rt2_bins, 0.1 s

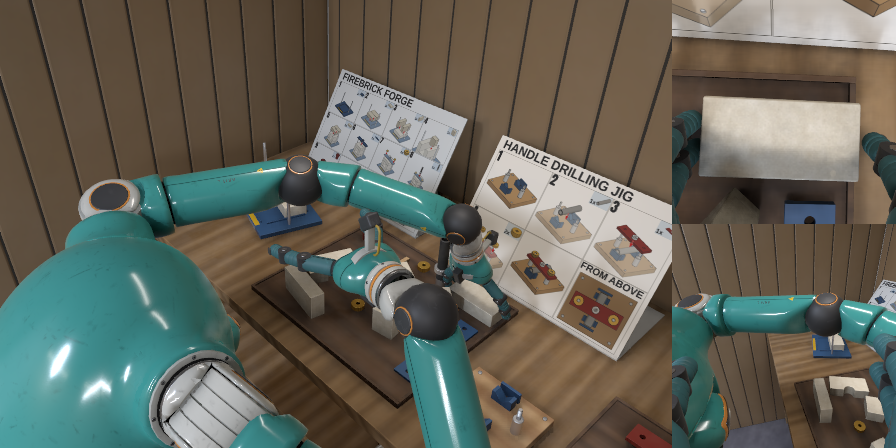R 301 -92 362, 1 99 -14, 100 -2 -1, 126, tips 0 -75 146, 12 74 147, -12 74 147. L 685 -49 41, 37 5 -93, 17 -99 1, 119, tips 0 68 145, 12 -68 147, -12 -68 147. Base. Camera -75 -728 895, 43 70 -57, 85 -53 0

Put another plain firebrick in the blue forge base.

0 128 128 128 128 128 128 0 128 128 128 128 128 128 128 128 128 129 128 125 128 128 128 32 128 128 128 128 128 128 128 128 128 128 128 128
